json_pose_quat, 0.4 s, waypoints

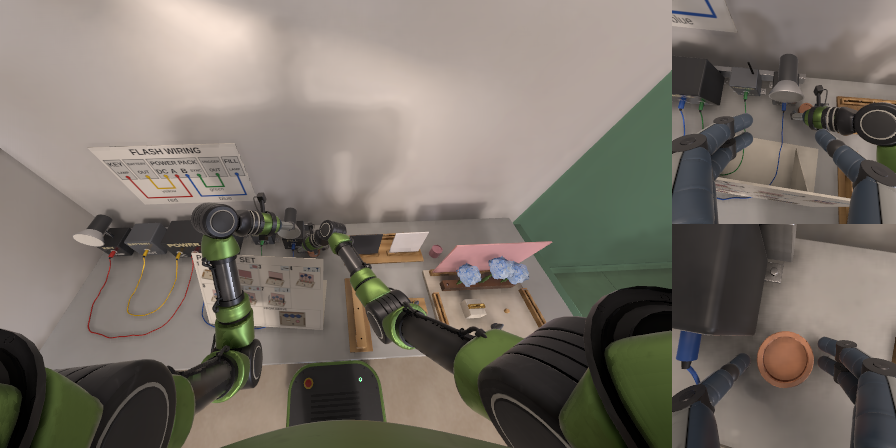R 621 65 807, 33 8 -94, 25 -97 1, 74, tips 0 -46 145, 12 45 147, -12 45 147. L 529 161 1098, 51 -2 -86, -3 -100 1, 68, tips 0 43 145, 12 -42 146, -12 -42 146. Base. Camera 108 -4 1669, 60 -4 -80, -6 -100 0
{"right": {"position": [0.621, 0.065, 0.807], "rotation": [0.019, -0.977, -0.122, -0.172], "gripper": 0.074, "thumb": [0.000, -0.046, 0.145], "index": [0.012, 0.045, 0.147], "middle": [-0.012, 0.045, 0.147]}, "left": {"position": [0.529, 0.161, 1.098], "rotation": [0.008, 0.965, -0.011, 0.262], "gripper": 0.068, "thumb": [0.000, 0.043, 0.145], "index": [0.012, -0.042, 0.146], "middle": [-0.012, -0.042, 0.146]}, "base": [0.000, 0.000, 0.000]}

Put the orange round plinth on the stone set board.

{"right": {"position": [0.621, 0.065, 0.806], "gripper": 0.064, "thumb": [0.000, -0.041, 0.145], "index": [0.012, 0.040, 0.147], "middle": [-0.012, 0.040, 0.147]}, "left": {"gripper": 0.050, "thumb": [0.000, 0.033, 0.145], "index": [0.012, -0.031, 0.146], "middle": [-0.012, -0.032, 0.146]}}
